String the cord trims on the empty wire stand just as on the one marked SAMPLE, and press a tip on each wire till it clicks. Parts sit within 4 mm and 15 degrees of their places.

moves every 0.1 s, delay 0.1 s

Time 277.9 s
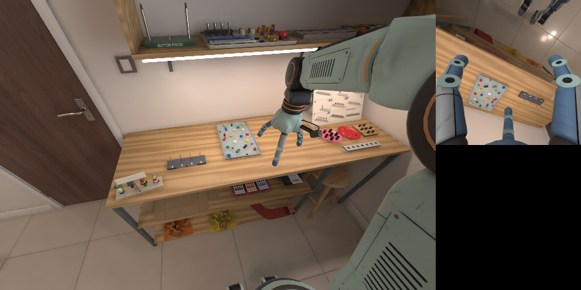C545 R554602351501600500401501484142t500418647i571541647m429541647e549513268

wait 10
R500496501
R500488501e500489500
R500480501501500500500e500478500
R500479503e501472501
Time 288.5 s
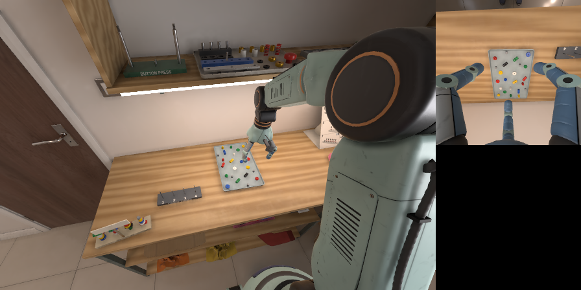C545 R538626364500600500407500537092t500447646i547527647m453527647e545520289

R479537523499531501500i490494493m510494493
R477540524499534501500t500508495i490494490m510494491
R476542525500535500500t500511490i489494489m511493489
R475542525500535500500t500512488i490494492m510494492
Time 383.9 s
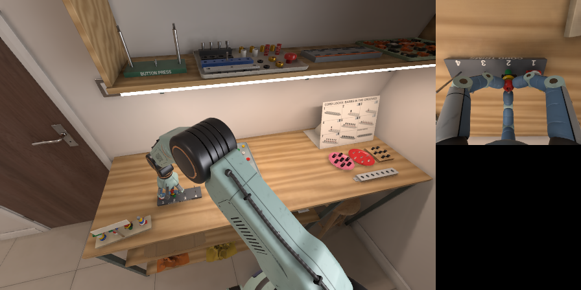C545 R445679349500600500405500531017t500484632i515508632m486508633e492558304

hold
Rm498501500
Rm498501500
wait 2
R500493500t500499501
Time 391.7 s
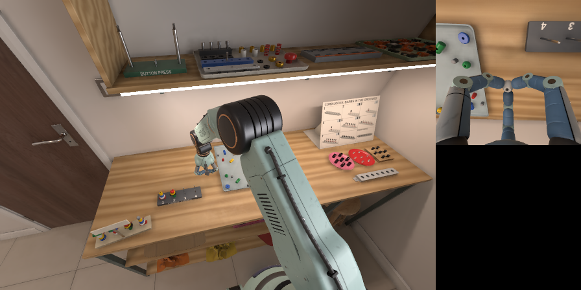C545 R482672372502600504405501531015t500484632i513507632m487508632e513550314

R461496466
R462498467
R466499471i495497497m505496496
R476499480
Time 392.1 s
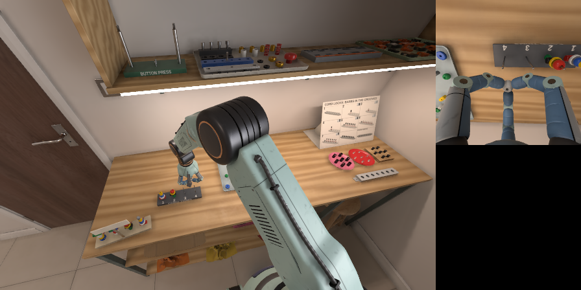C545 R465670357502600504405501531015t500484632i513507632m487508632e504548306

R486499488
R494500495
R498500498
hold
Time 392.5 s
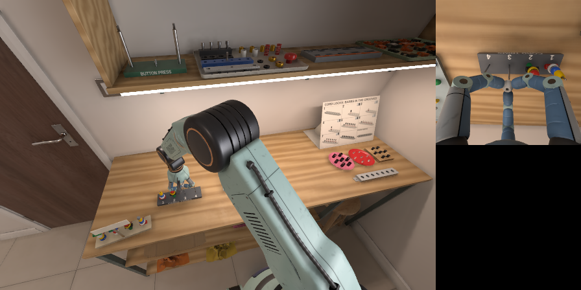C545 R458670351502600504405501531015t500484632i513507632m486507631e500548303

hold
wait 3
R500501500
R499503500
R499504500
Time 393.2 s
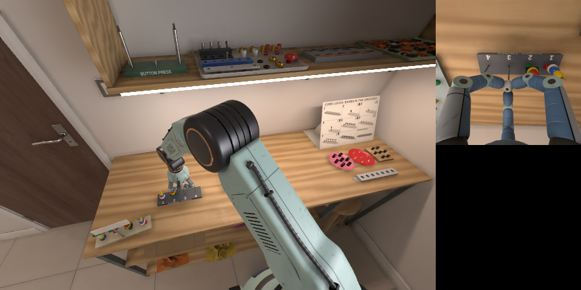C545 R458670351501600503405500531015t500484632i513507632m486507631e500548303

R500504500
R500505500
R500505500
R500505500
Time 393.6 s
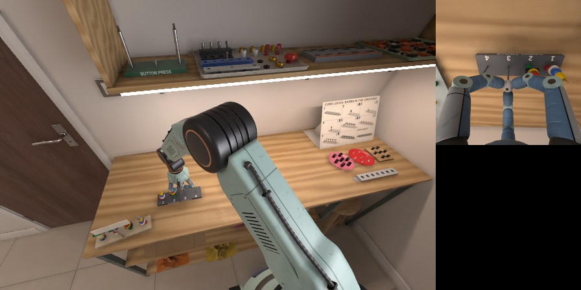C545 R457672351501600503405500531015t500484632i513507632m486507631e500549304

R500505500
R500505500
R500504500
R500503500
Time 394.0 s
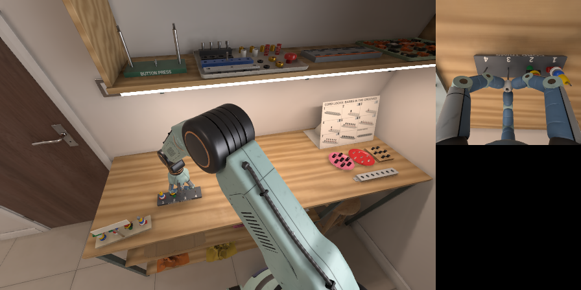C545 R457674351502600503405500531015t500484632i513507632m486507631e499550304

hold
hold
hold
R500504500
R500509500
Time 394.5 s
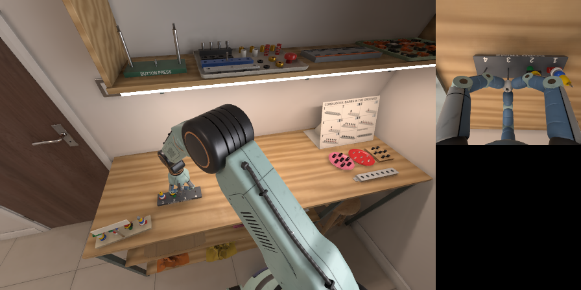C545 R457675351501600503405500531015t500484632i513507632m486507631e499551304

R500516500
R500522500
R500524501t500505497i495497498m505496497
R500523500
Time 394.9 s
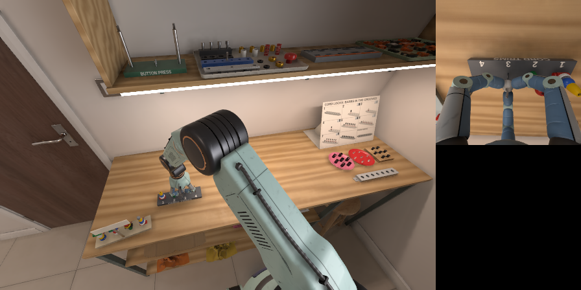C545 R457682351502600503405501531015t500484632i513507632m486507631e497555306

R500518500
R500512500
R500506500
hold
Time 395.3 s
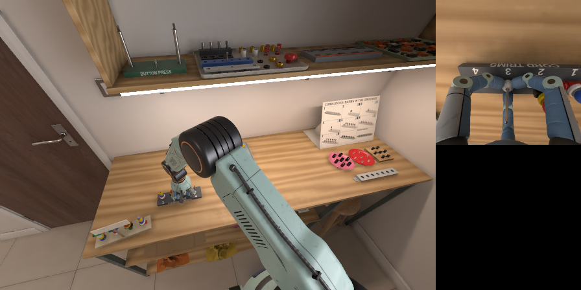C545 R457689351502600503405500531015t500484632i513507633m486507632e495560309

hold
Rt500502498i497498498m503498498
Rt500499500i499500500m501500500
Rt500498500i502501500m498501500
Rt500496500i504502500m496502500
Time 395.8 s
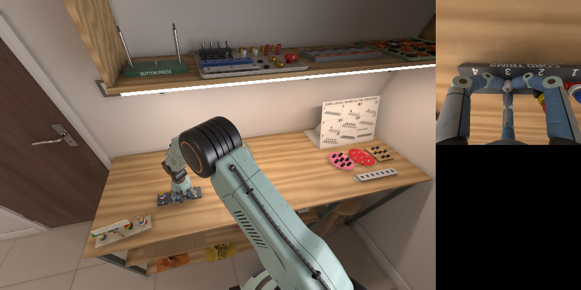C545 R457689351501600503405500531016t500483632i513507633m486507632e495560309

hold
Rt500498500i502501500
Ri502501500
Rt500500501m499501501
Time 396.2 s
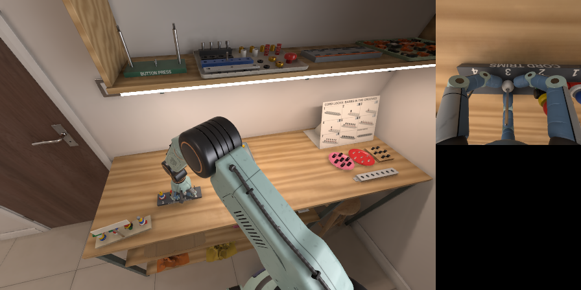C545 R457689351501600503405500531024t500479632i517510633m483509632e495560309

Ri501501500
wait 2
R500493500t500502499i498499498m502499499
R500485500t500504498i495497497m505498497
R500472500t500501499i498499499m502499499
R502463501t500502499i496498498m503498498
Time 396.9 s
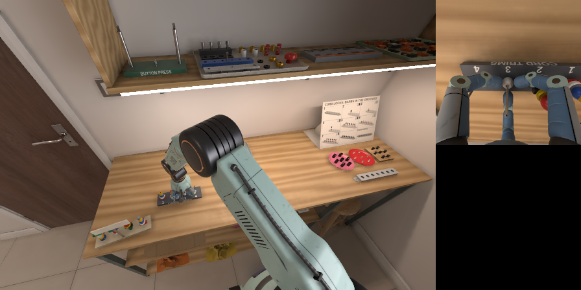C545 R457686351501600503405500531021t500481632i516509631m484509631e496558308

R509463511500499500500t500498501i501501501m498501501
R519471521499497500500t500501500i499499500m501500500
R527487531499493499500t500499501i502501502m499501502
R532501537499489499500t500500501
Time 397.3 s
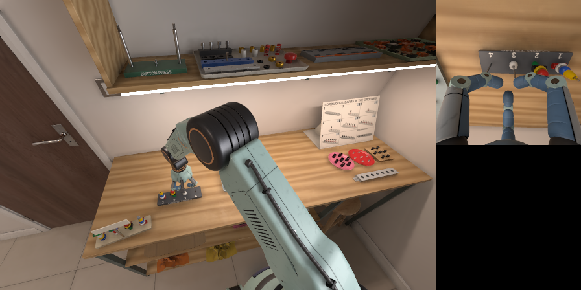C545 R461672356501600503404500529020t500482632i515509632m485509631e502549306

R534508539499485500500
R534508539500483500500
R534508538500482500500
R534507539500482500500
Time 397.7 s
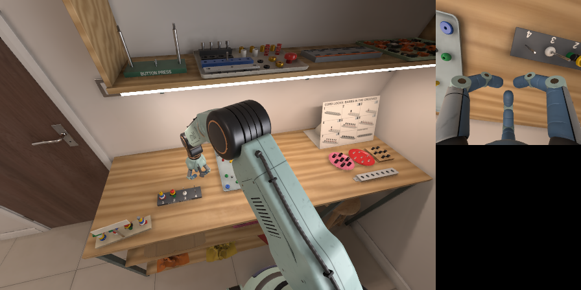C545 R476673372501600502400501508020t500482632i515509632m484509632e510554315

R534508539500481500500
R534508539500481500500
R534508539500482500500
R534508538500483500500
